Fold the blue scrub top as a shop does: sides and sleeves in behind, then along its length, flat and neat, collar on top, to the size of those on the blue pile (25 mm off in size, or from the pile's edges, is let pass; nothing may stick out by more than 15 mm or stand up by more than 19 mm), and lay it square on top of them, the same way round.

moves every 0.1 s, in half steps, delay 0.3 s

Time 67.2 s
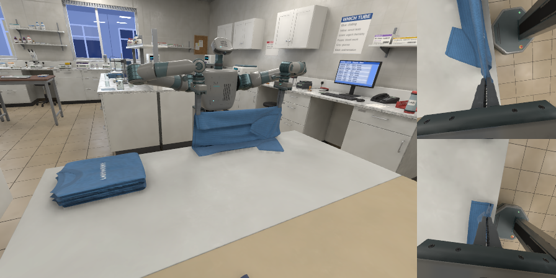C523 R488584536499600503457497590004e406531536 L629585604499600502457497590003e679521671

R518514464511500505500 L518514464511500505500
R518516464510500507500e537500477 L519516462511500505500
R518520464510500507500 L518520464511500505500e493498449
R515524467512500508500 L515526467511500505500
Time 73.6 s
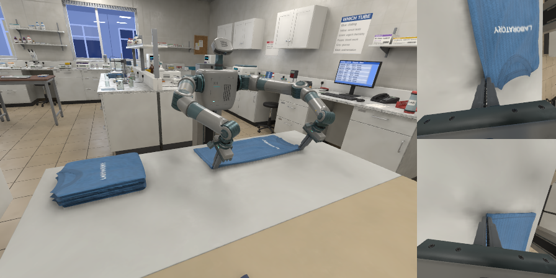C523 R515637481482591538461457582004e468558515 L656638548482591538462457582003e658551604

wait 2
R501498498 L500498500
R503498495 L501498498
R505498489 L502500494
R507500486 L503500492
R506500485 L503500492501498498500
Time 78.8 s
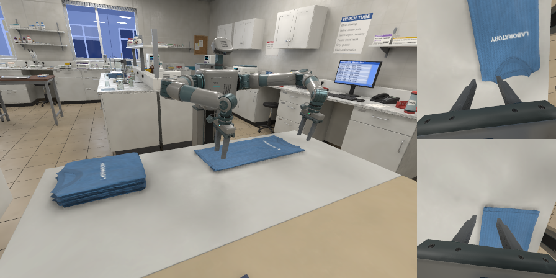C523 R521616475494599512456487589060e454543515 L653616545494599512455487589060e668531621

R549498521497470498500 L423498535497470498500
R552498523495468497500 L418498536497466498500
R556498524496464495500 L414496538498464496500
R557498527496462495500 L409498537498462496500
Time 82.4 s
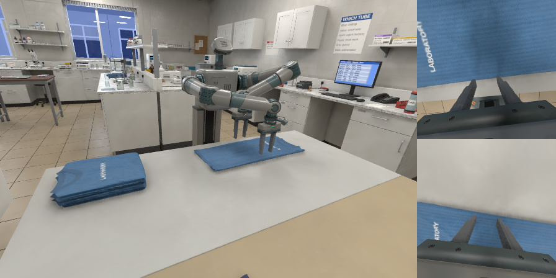C523 R588628511500600500412500453060e503551521 L558628565499600500412499452060e630520585

R498508503 L500508500
R496518507 L502518497501500498500
R494530508502500501500 L503530495
R493536510 L504538493
R493536510 L504538493
R496532509 L503534495
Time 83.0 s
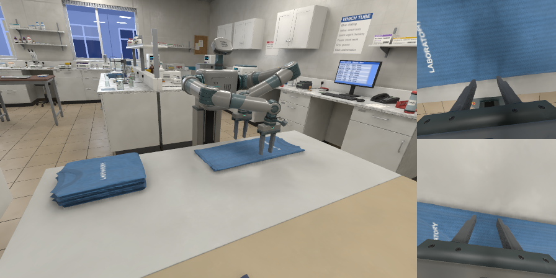C523 R587631511500600500412500453060e503552521 L559631564500600501412500452060e629522584

R497520508 L501522498
hold
hold
hold
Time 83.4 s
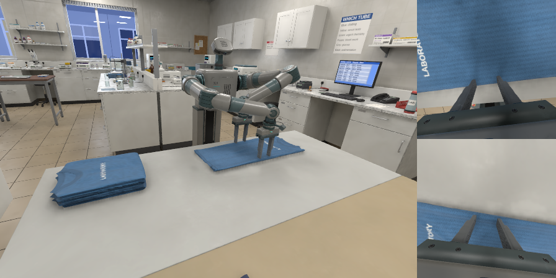C523 R587637512500600501412500453060e503556521 L559637563500600501412500453060e629526583

hold
hold
L500500500
R499498502
hold
L499500502
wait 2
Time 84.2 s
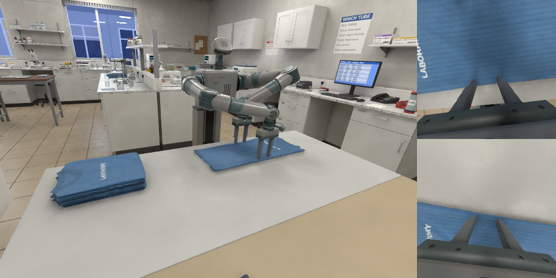C523 R587637512500600501412500453060e503556521 L559637563500600501412500452060e629527583

R499500502
R499502502 L499502502
R499506502 L499504502
R499508502
R499508502
R499508502 L501502503
hold
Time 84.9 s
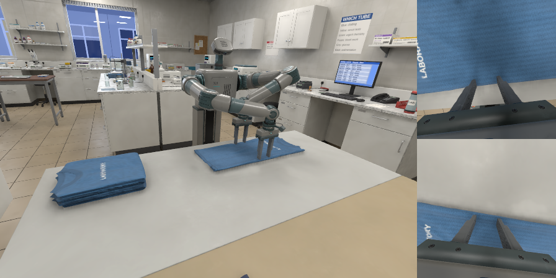C523 R587638512500600501412500453060e503556521 L559638563500600501412500452060e629527582

L501504503
hold
R499502502
R499504502 L499502502
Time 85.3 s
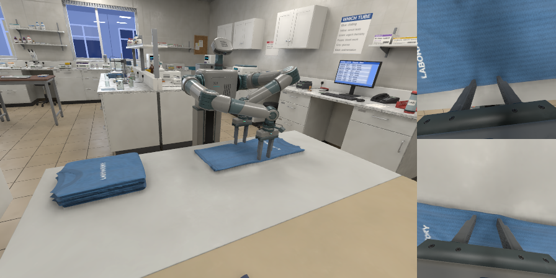C523 R587639512500600501412500453060e503557521 L559638563500600500412500452060e629527582

hold
hold
L499502502
hold
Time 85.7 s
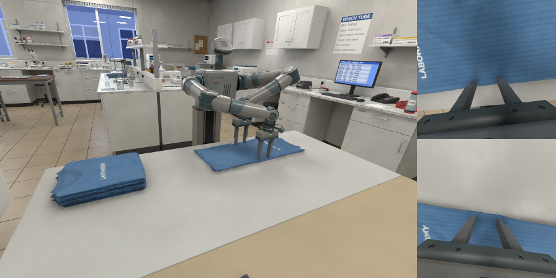C523 R587639512500600501412500453060e503557521 L559638563500600500412500452060e629527582

hold
R499502502 L499502502
R499504502 L499502502
R499506502 L499502502
L499504502
hold
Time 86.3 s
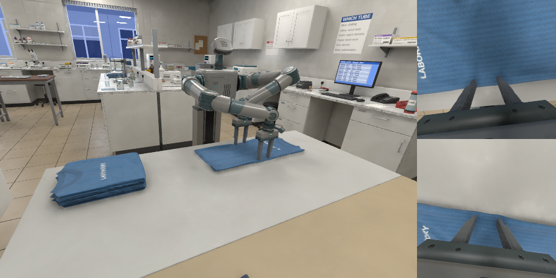C523 R587639512500600501412500453060e503557521 L559639563500600500412500452060e629528582

hold
L499504502
R499506502
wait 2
L501504503
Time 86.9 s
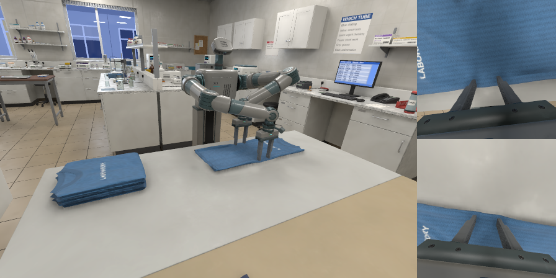C523 R587640512500600501412500453060e503558521 L559639563500600500412500452060e629528582

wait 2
R499506502500500500494 L499504502500500500494
hold
L499504502500500500494
R499506502500500500494
L501504503500500500494
R499508502500500500494
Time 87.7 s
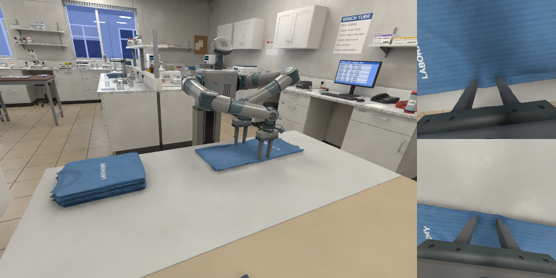C523 R587640512500600500412500453054e503558521 L559639563500600500412500452048e629528582

L501506503500500500494
R499506502500500500494
L501504503501500498494
R496506502500500500494
